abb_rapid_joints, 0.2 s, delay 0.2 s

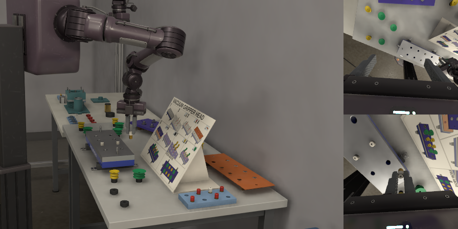R joints 81 41 -110 118 -70 -18 124, 342 -140 153, -1 0 -100, 65 -76 -1, 13. L joints 146 28 -132 98 -75 45 148, 487 182 494, 0 0 -100, 0 -100 0, 110. Torso joints 927. Base. Camera -649 -1555 640, 63 74 -23, 77 -64 4
T_ROB_R: MoveAbsJ [80.8,41.1,-109.8,118.5,-69.9,-18.1,124.4], vmax, fine, tool0;
T_ROB_R: g_MoveTo 12.8;
T_ROB_L: MoveAbsJ [145.9,27.9,-131.6,98.1,-74.7,45.3,148.2], vmax, fine, tool0;
T_ROB_L: g_MoveTo 110.0;
Set_torso [927.4];
Set_base [0.0,0.0,0.0];

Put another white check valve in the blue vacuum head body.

T_ROB_R: MoveAbsJ [79.1,20.4,-107.5,105.8,-71.8,-15.4,133.5], vmax, fine, tool0;
T_ROB_R: g_MoveTo 7.8;
T_ROB_L: MoveAbsJ [145.8,28.1,-131.5,98.4,-74.6,45.1,148.4], vmax, fine, tool0;
Set_torso [928.7];
Set_base [-0.2,-0.2,0.0];
